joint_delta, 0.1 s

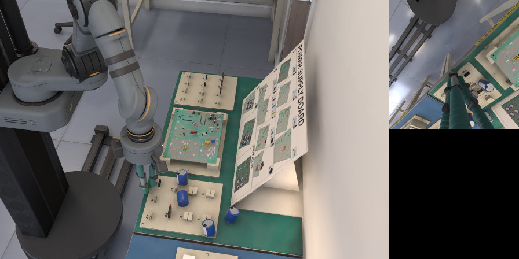R joints -9 56 24 120 -13 42 127, 426 -214 836, -1 -2 -100, 7 100 -2, 18. Torso joints 670. Base. Camera 655 -861 1775, -10 67 -73, 99 15 0

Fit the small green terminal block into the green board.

R511485496502498503422498 B500500500
